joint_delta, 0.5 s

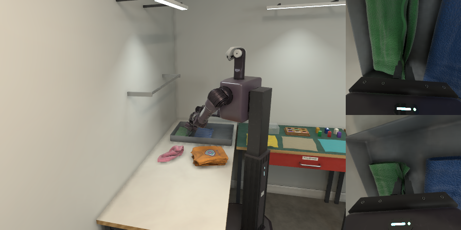R joints 33 -9 23 56 8 -67 -143, 673 -235 835, 35 18 -92, -81 -43 -39, 7. L joints 40 -12 -53 45 -8 -75 -4, 588 -72 834, 35 18 -92, -81 -43 -39, 7. Torso joints 821. Base. Camera -782 1523 1713, 66 -69 -31, -73 -69 -4

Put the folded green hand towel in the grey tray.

R482498508522492492498515 L493495493502503494503515 B500500500
